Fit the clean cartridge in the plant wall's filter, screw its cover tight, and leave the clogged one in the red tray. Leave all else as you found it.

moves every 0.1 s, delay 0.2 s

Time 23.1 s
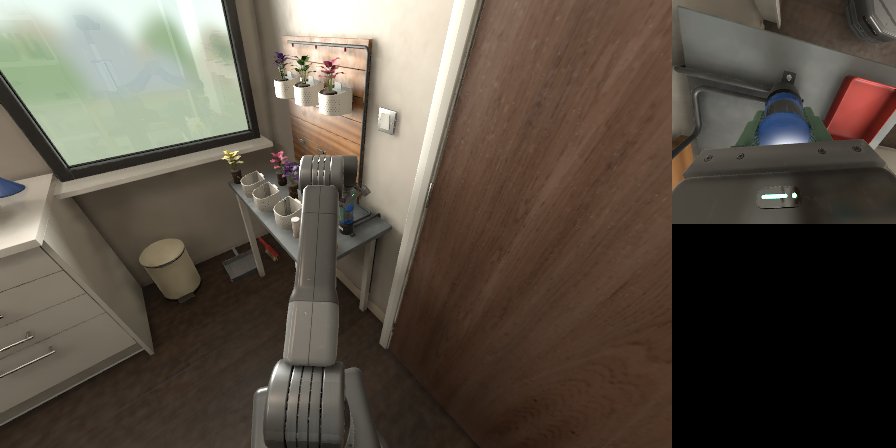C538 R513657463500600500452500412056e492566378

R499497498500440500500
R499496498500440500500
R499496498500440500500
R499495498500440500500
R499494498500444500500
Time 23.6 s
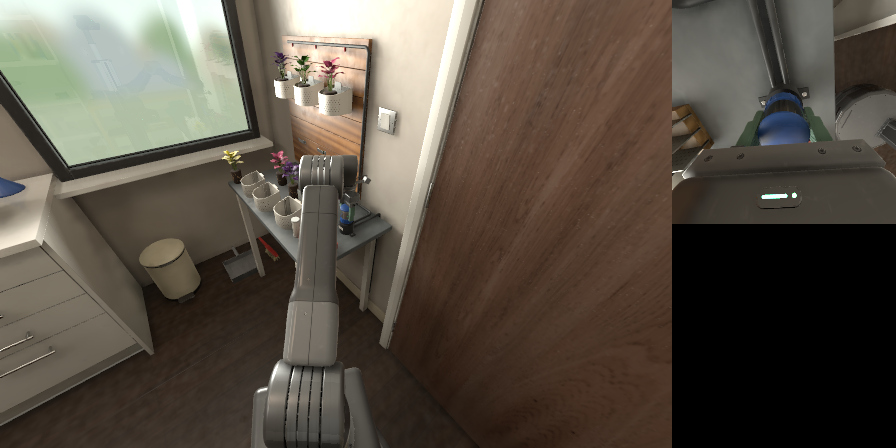C538 R513657463500600500558500419056e492565378

R499494498500465500500
R499498498500488500500
hold
hold
R499483498
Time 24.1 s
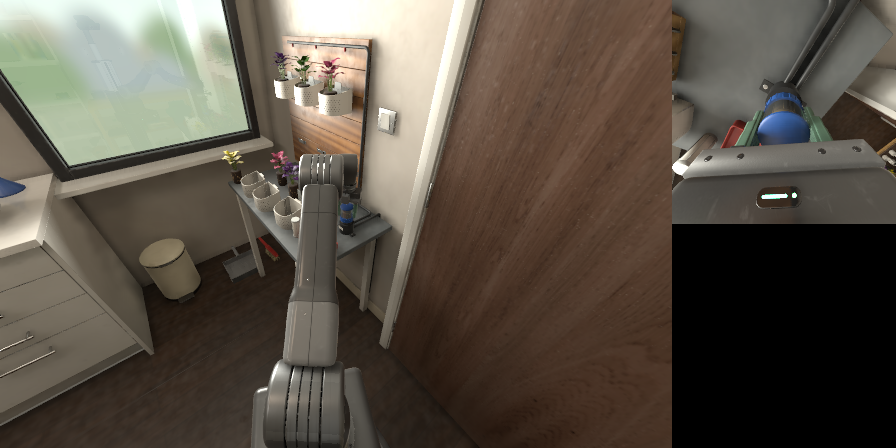C538 R513655463500600501595500470056e492564378

R499468499
R497463500
R492470502
R478481508
R465496513
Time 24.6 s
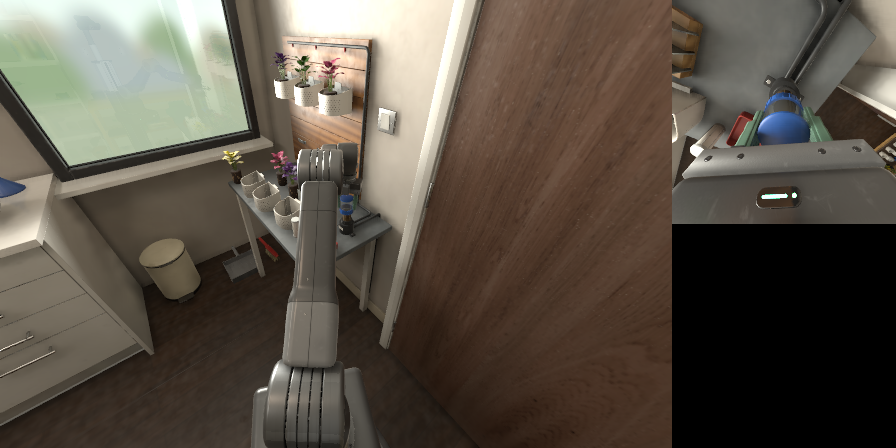C538 R512643463500600500595500470056e491561376

R460515515
R461530515
R468541512
R475545509
R485540505
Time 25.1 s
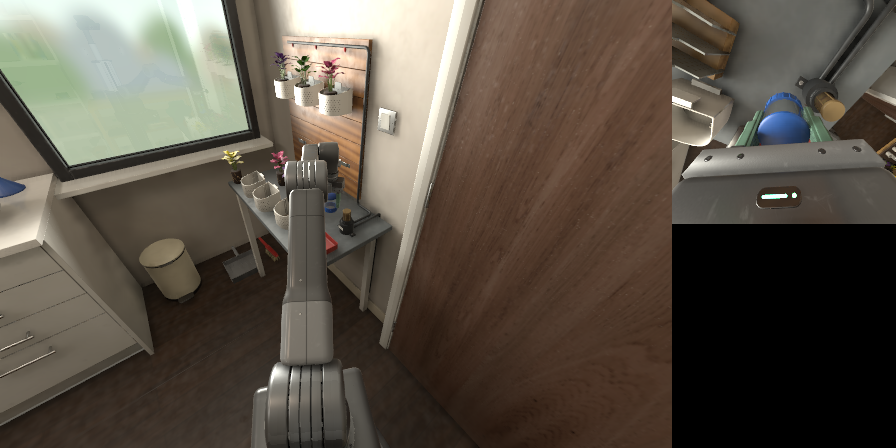C538 R494649471500600500595499470056e483569380

R493531502
R497516500
R499504499
R500499499
R500499499
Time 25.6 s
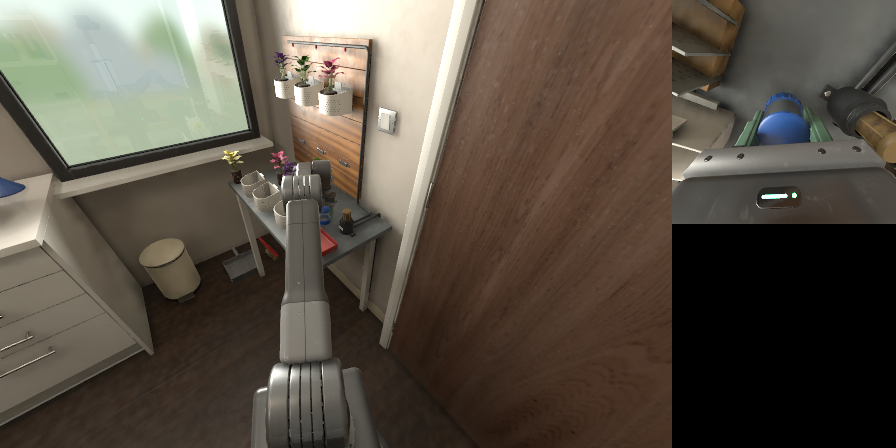C538 R488666474500600500595500470056e479581385

R500500499
R500507499
R500513499
R500512499
R500506499500499500513
hold
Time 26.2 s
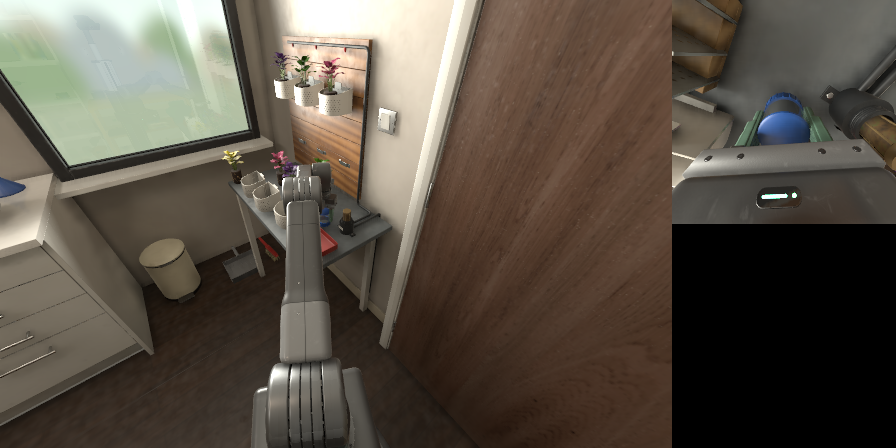C538 R488669474500600500595500470056e479583385

hold
hold
hold
hold
hold
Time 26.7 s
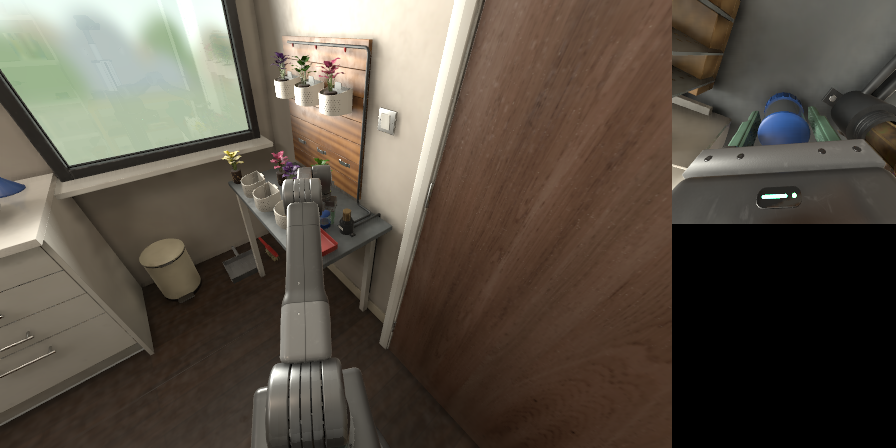C538 R488671474500600500596500471069e479584386

hold
R499481499
R500463499
R501455498
R505458496
R519458491
R534460486500501500485
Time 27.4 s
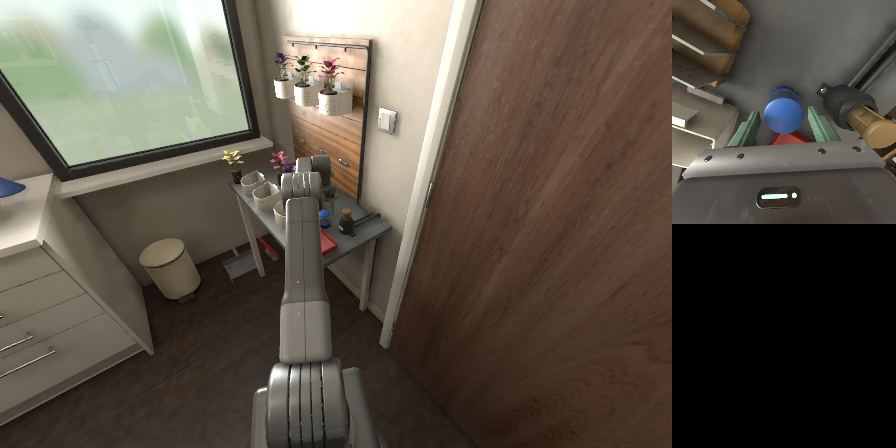C538 R488659474500600500596500471069e479578384

R545470481
R548484479
R538502483
R523517490
R509528495
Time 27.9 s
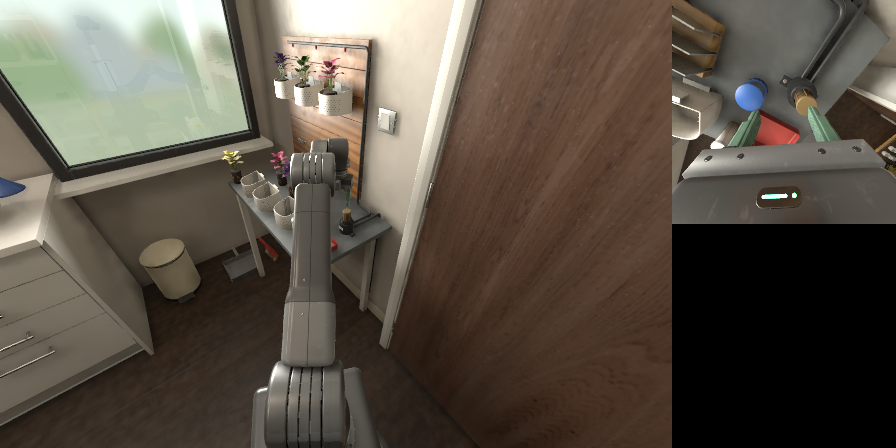C538 R507642466500600500595500470069e489562377

R502530497
R500521499
R500510499500500500478
hold
hold
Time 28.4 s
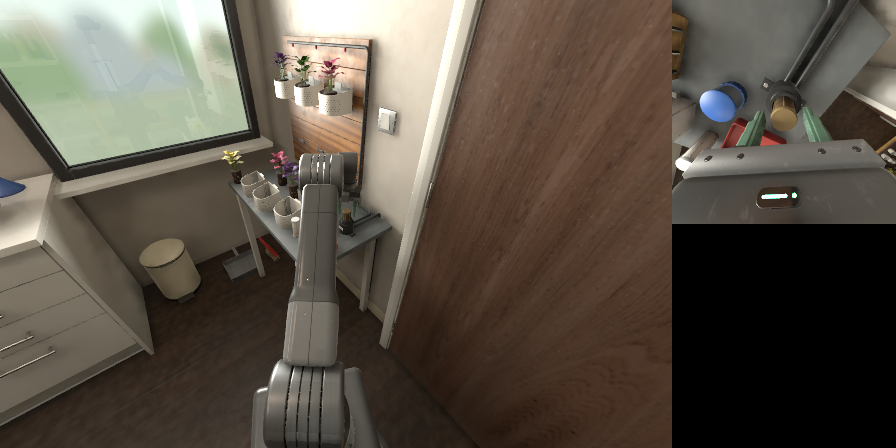C538 R513654463500600500595500470054e492565378

hold
R499500499500500500496
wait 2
R499482499
R499465499
R498458497
R494464494
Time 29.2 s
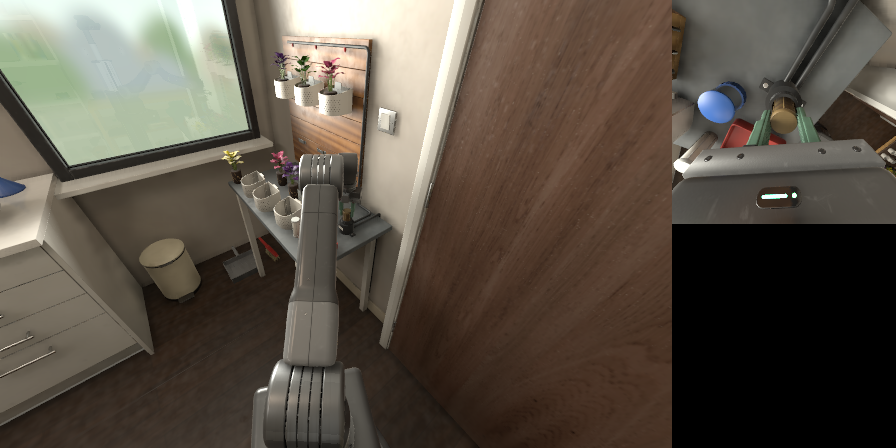C538 R513653463500600499595500470035e492564377

R481472485
R467482474
R457494466
R454506463
R456518464
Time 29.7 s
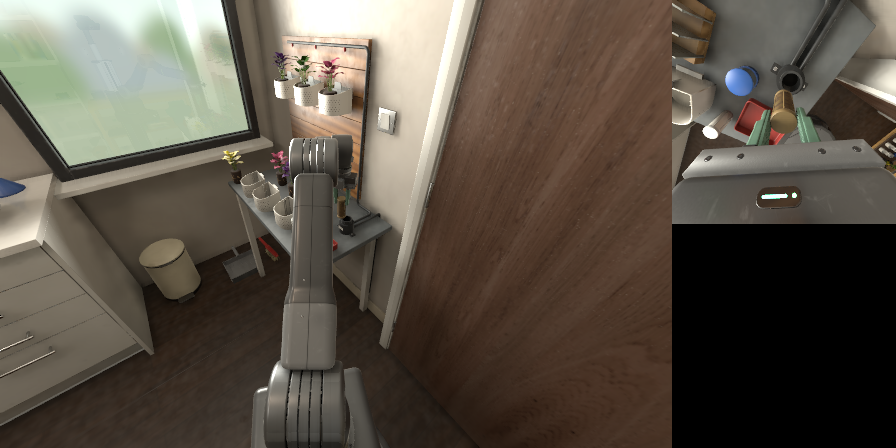C538 R505636457500600500595500470035e487551369

R461525468
R474527478
R486524488
R495514495
hold
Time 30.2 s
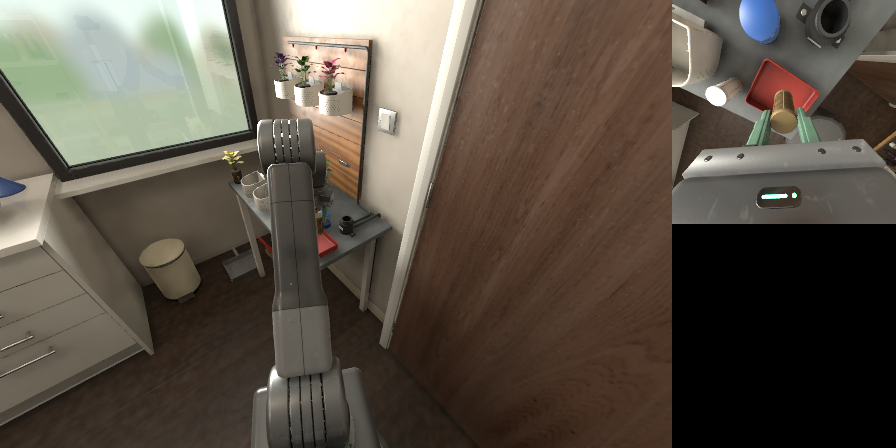C538 R483646441500600500595500470035e477541361

hold
hold
hold
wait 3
R500514500
R500528500
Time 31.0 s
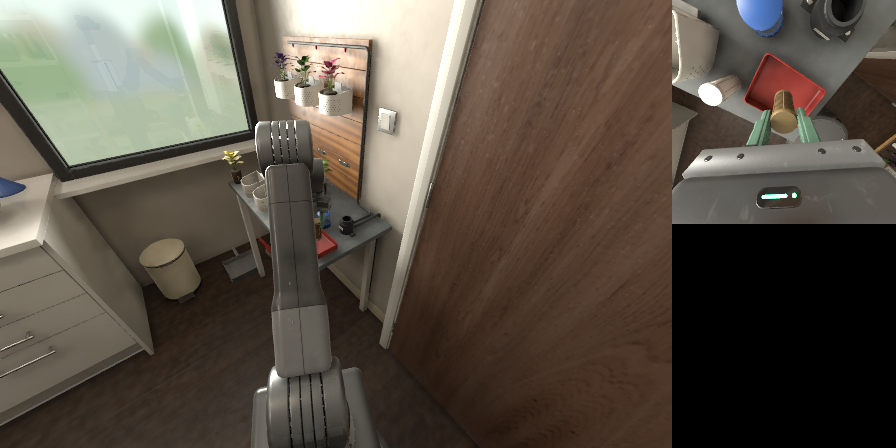C538 R482649440500600500595500470035e476542361

R500523499
R500510499501500500519
hold
R500500499
hold
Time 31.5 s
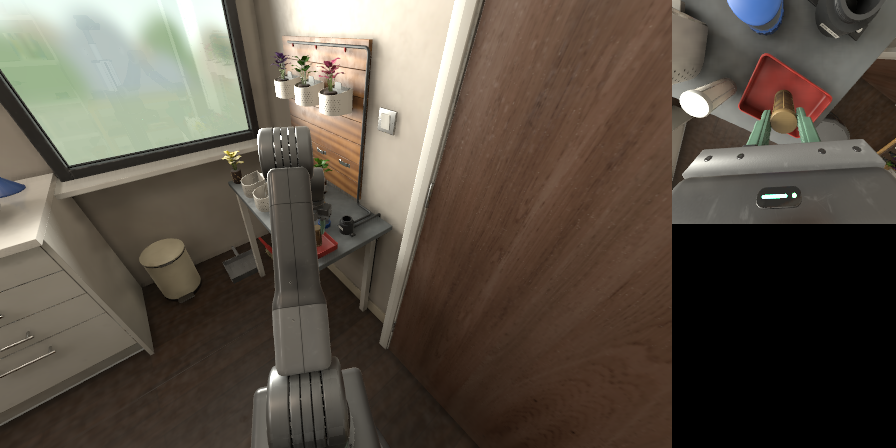C538 R482658440500600500595500470035e476545364

hold
hold
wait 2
R499483500
R496467502
R485463510
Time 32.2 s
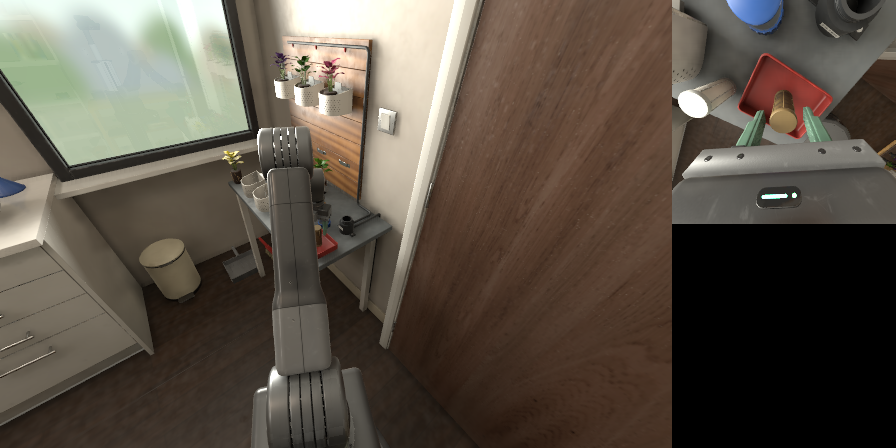C538 R482658440500600500595500470054e476545364

R472470519500500500510
R461483527
R457497530
R464510524
R477515515
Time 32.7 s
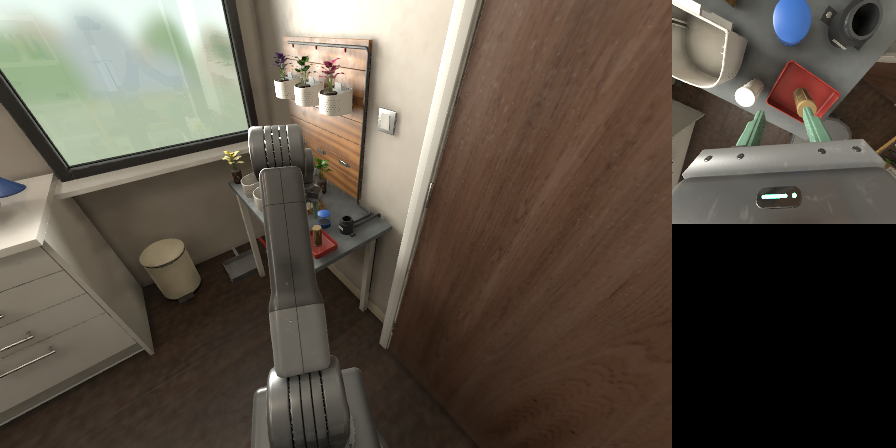C538 R471643448500600500595500470054e471545364

R490510506
R497503501
hold
hold
R499508498500513500500
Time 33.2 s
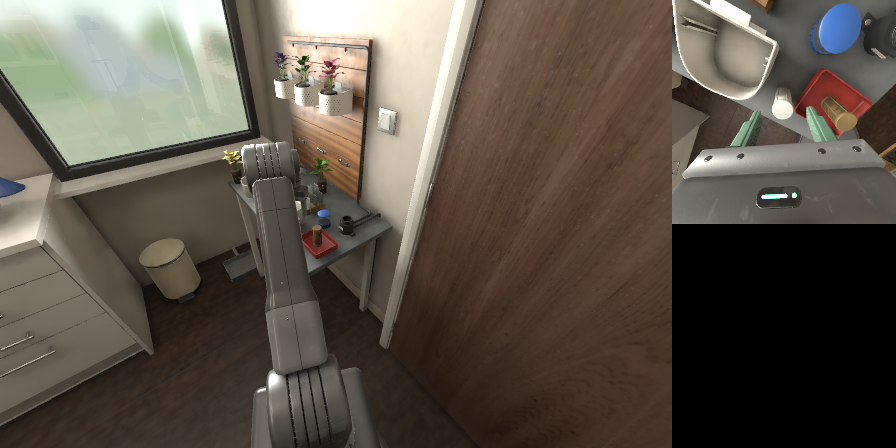C538 R460648456500600500595500470064e465555370

R498517497500525500490
R498522498500518500500
R499522499500506500500
R500516499
R500508499500500500478
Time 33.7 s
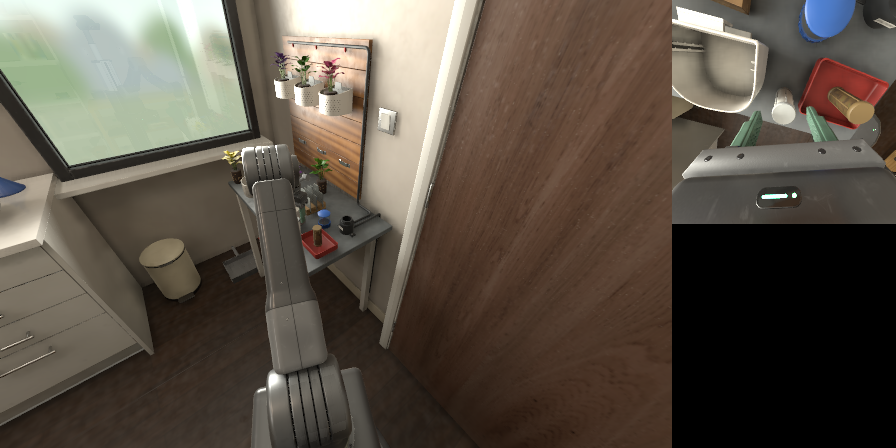C538 R459654456500600500586500449061e464557371

hold
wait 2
R501500499500500500496
hold
hold
R504487501
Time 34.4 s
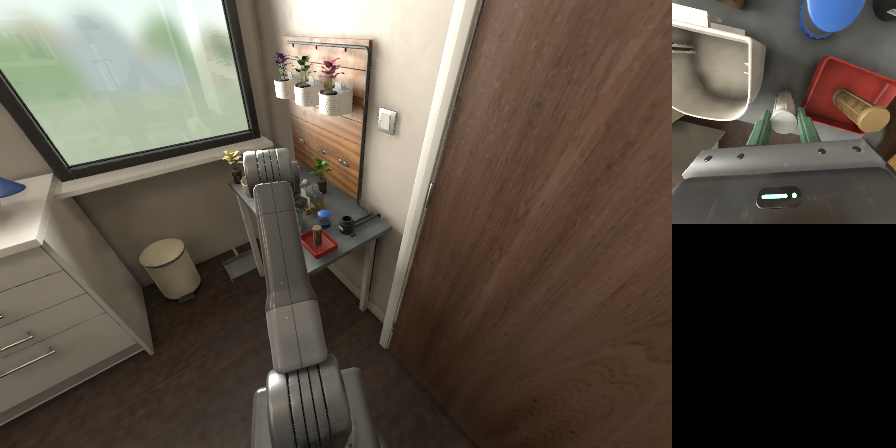C538 R459659455500600500585500448035e464559372

R509473503
R522463507
R535462510
R547469509
R553478507
R557486506
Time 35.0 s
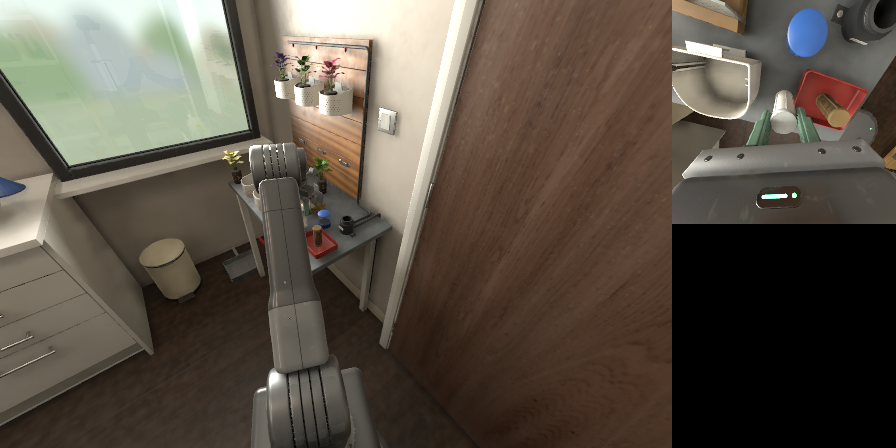C538 R468646458500600500585500448035e469556371

R558491506
R557495506
R554498505
R543503504
R529508502
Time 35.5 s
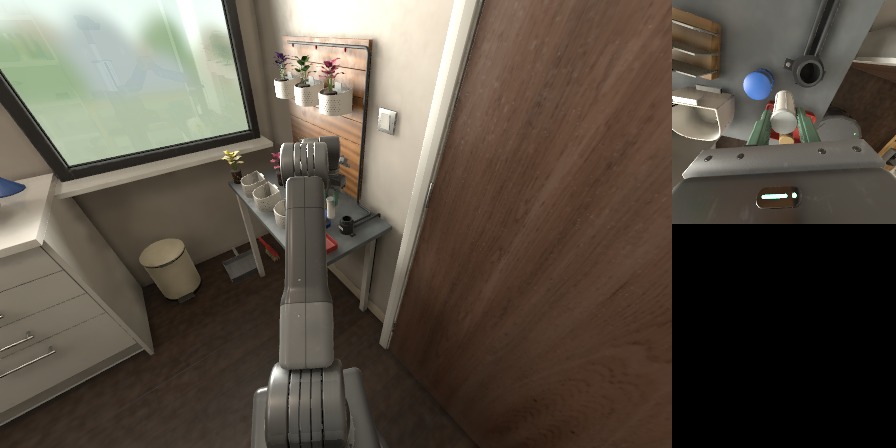C538 R499638462500600500585500448035e485556373

R514505500
hold
R499499499
hold
hold
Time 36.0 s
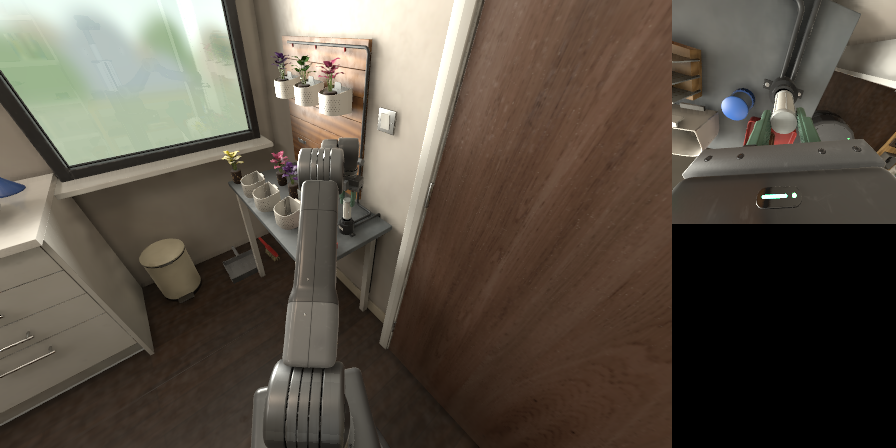C538 R513641463500600500585500448035e492560375

hold
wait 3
R499505499
R499512499
R499523499
R499530499
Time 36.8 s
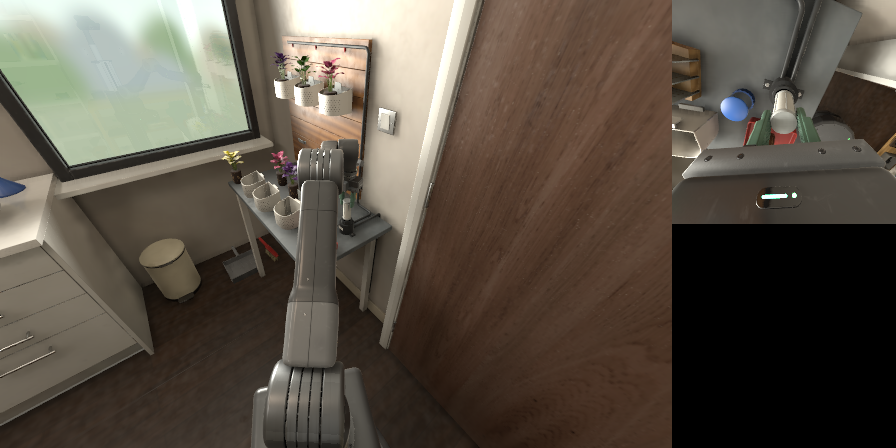C538 R513643463500600500585500448035e492560376

R499526499
R499516499500500500519
R500506499
hold
hold
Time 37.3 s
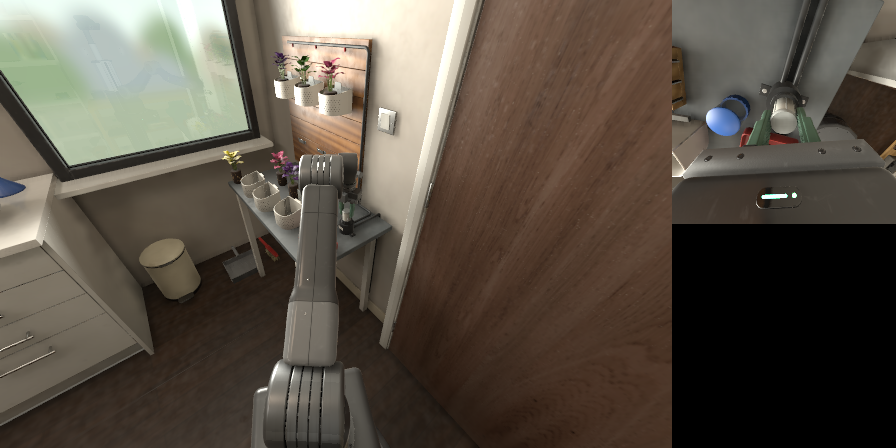C538 R513655463500600499585500448035e492565378

hold
hold
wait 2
R498482499
R495467500501500500524
R482468505
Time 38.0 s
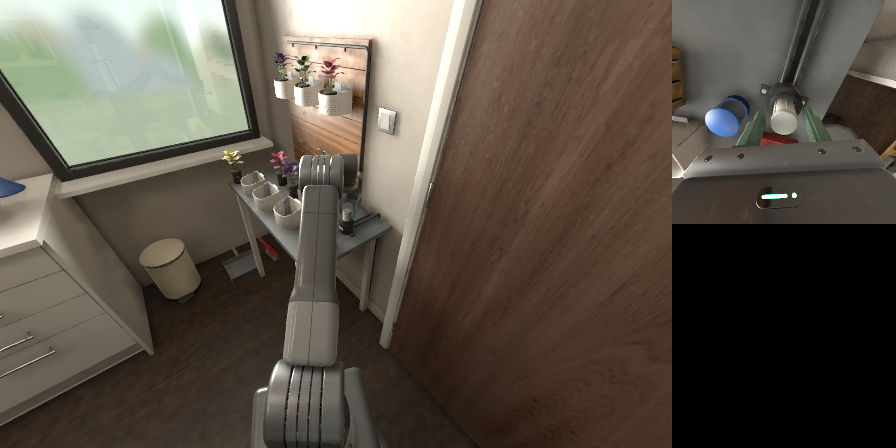C538 R513655463500600499585500448054e492565378

R468482511
R455500516
R451514518
R460523514
R474524508
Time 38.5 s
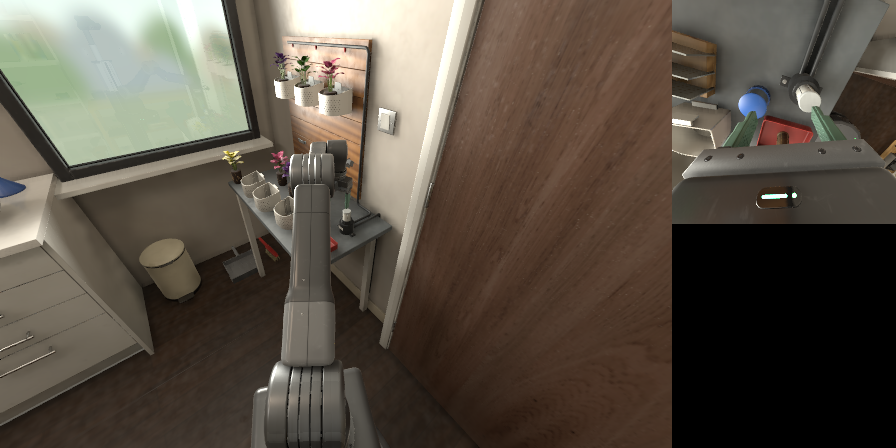C538 R500644468500600500585500448078e485566379

R488515503
hold
hold
hold
hold
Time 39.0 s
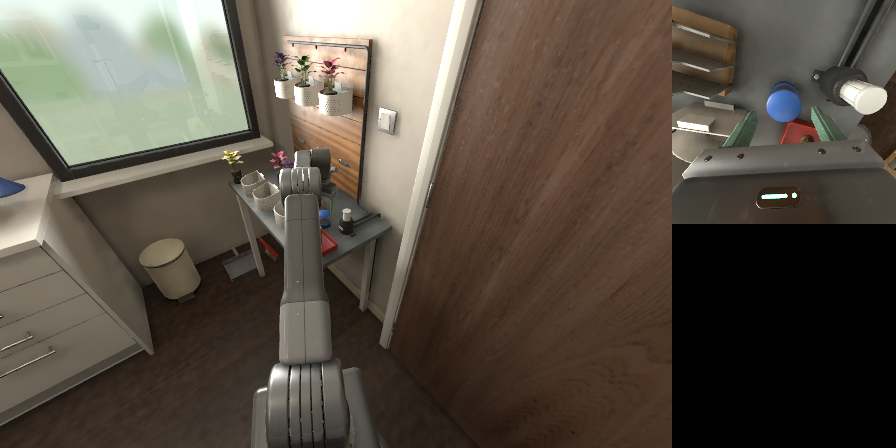C538 R488654473500600500585500448078e479575383

hold
R500516500500500500494
R500533500
R500538500
R500531500
R500520499
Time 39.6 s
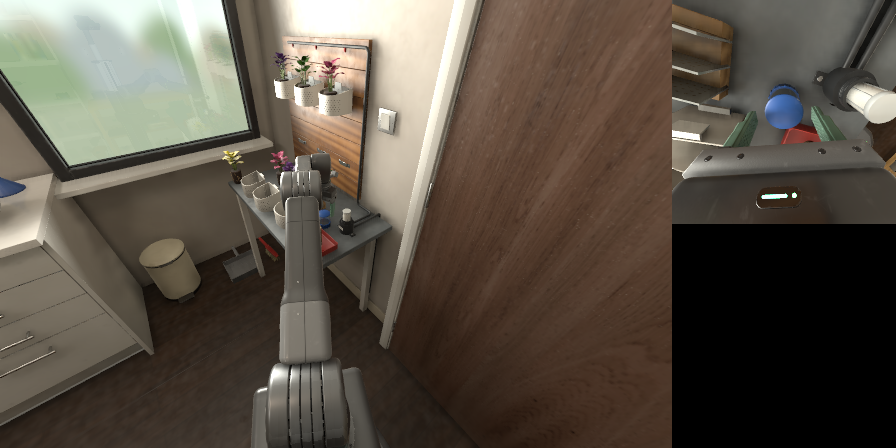C538 R488661473500600500585500448078e479579384

R500510499
R500502499
hold
hold
R500499499500500500476
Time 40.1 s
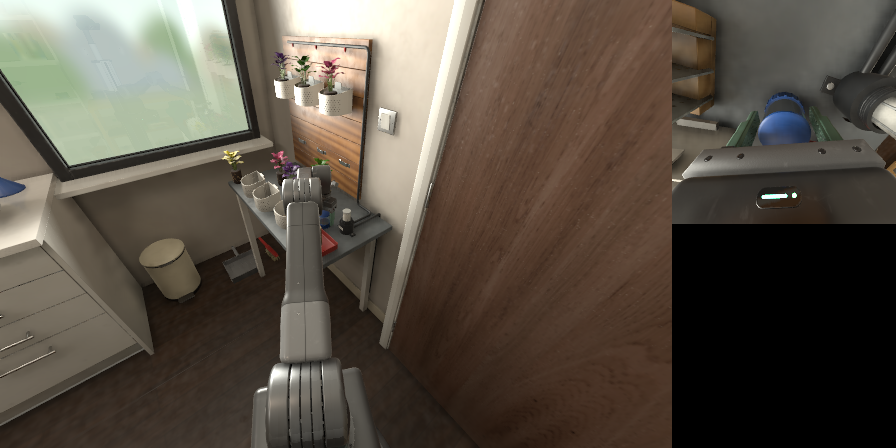C538 R488671473500600500585500448072e479584386

hold
hold
hold
hold
hold
hold
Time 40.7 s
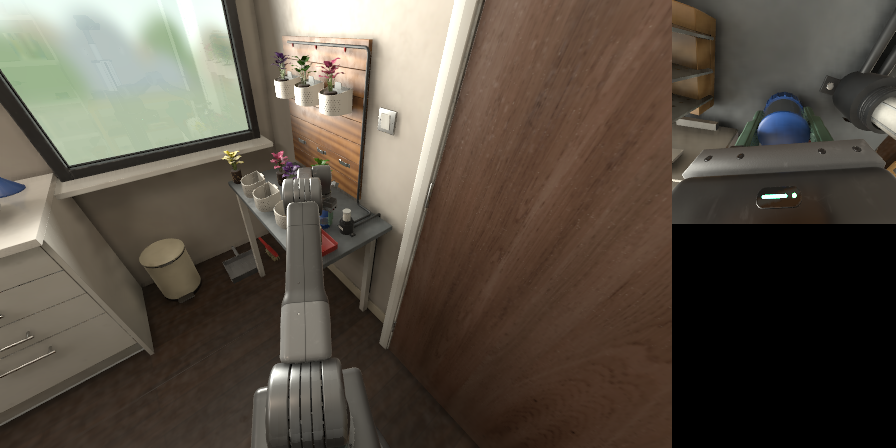C538 R488671473500600500585500448056e479584386

hold
R501483499500499500500
R504466498500497500500
R510454495500494500500
R517451491500491500500
R525451489500491500500
R531455487500492500500
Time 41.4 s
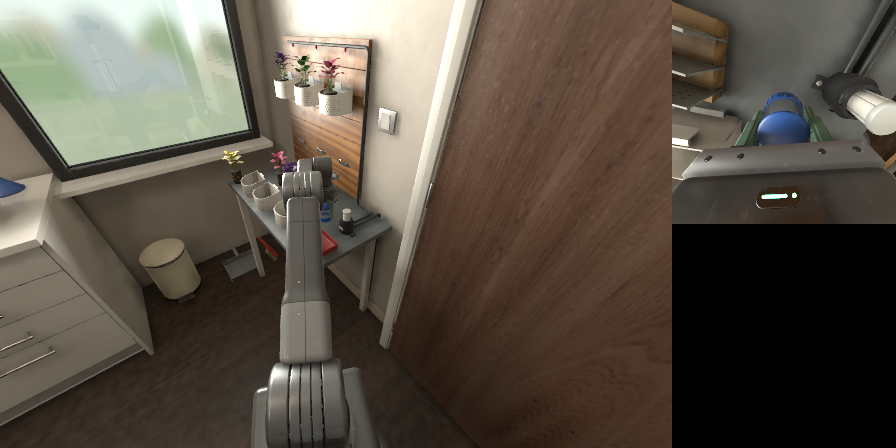C538 R490659473500600500588500452056e480577383

R536467484500491500500
R539481483499492500500
R531497486499494500500
R519508491500496500500
R509508496
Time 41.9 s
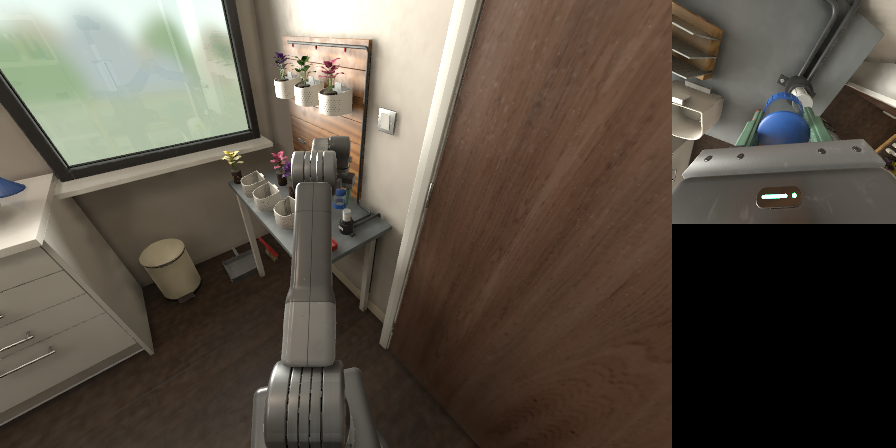C538 R507639466500600500595500468056e489561376

hold
hold
hold
R499513499
R500527499
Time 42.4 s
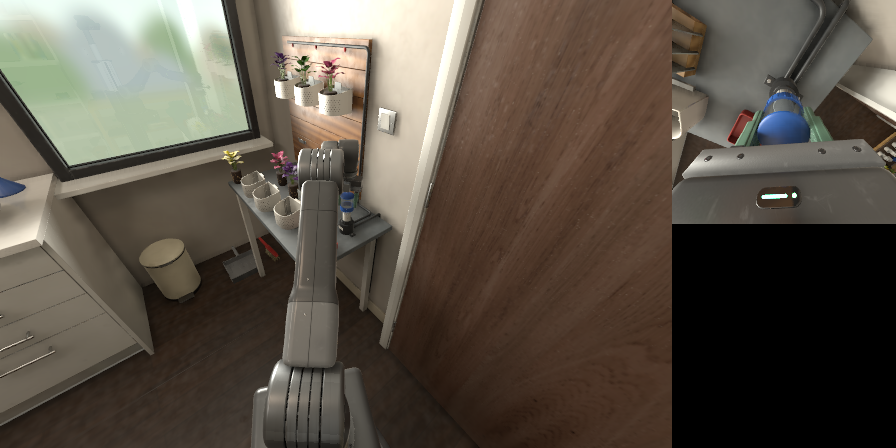C538 R513642463500600500596500471056e492560376

R500529499
R500522499
R499516498
R499512498500504500500
R499506499500525500500
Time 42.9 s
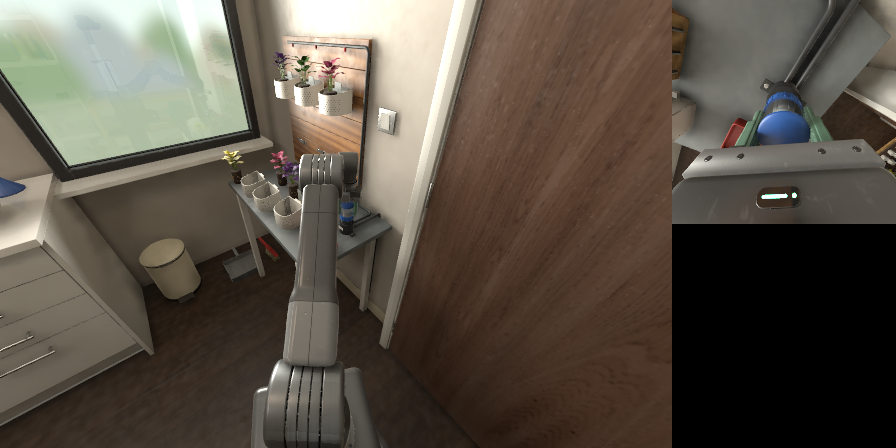C538 R513655463500600500596500471056e492565378

R500501499500547500500
R500501499500557500500
R500501499500559500500
R500501499500560500500
R500501499500560500500
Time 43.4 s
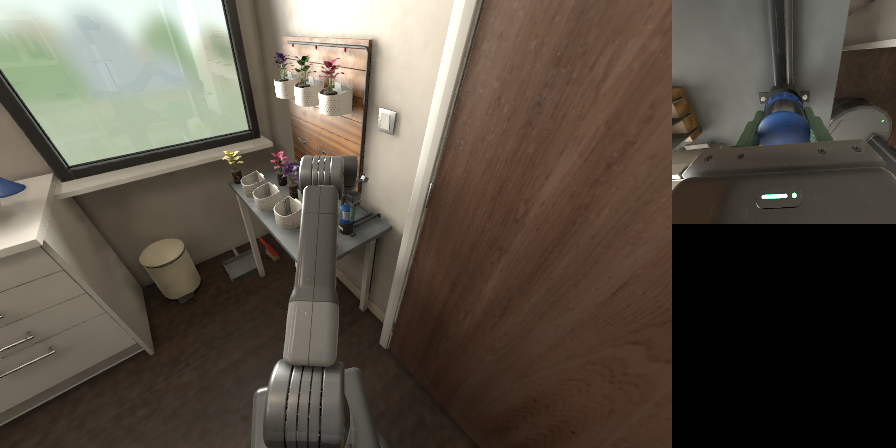C538 R513657463500600500554500416056e492566379

R500501499500559500500
R500501498500559500500
R500501498500560500500
R500501498500560500500
R500501498500559500500
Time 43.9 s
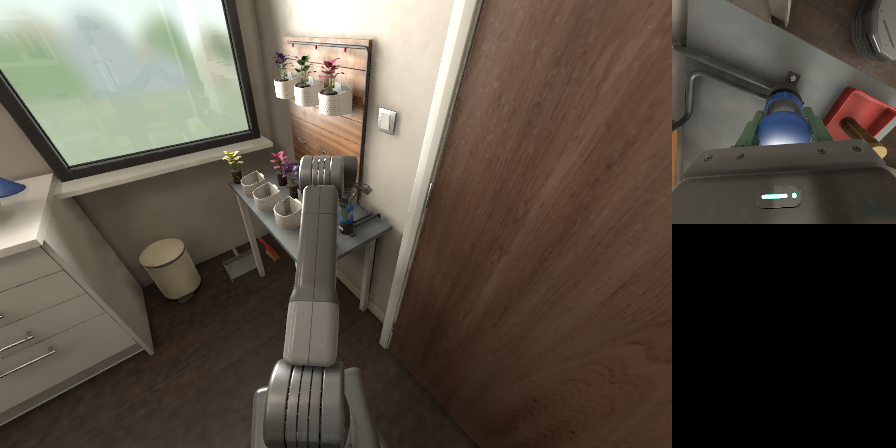C538 R513657463500600500448500415056e492566379

R500501498500559500500
R500501498500560500500
R500501498500560500500
R500501498500559500500
R499501498500559500500
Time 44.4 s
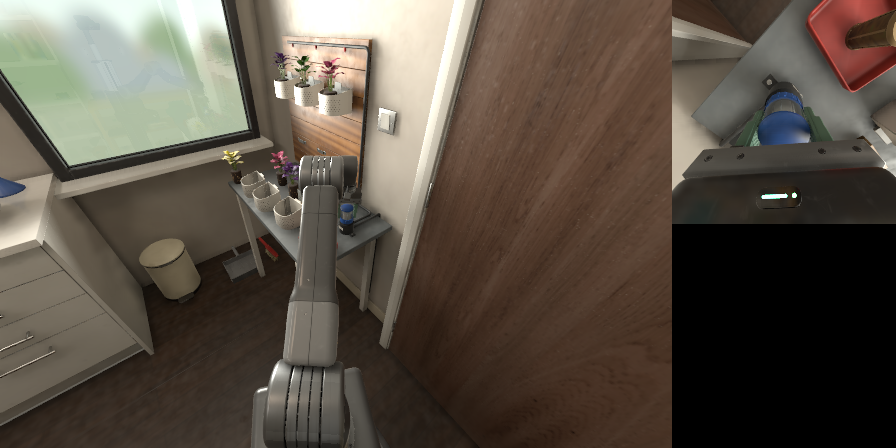C538 R513657463500600500401500510056e492566379

R499501498500560500500
R499501498500560500500
R499501498500559500500
R499501498500559500500
R499501499500560500500
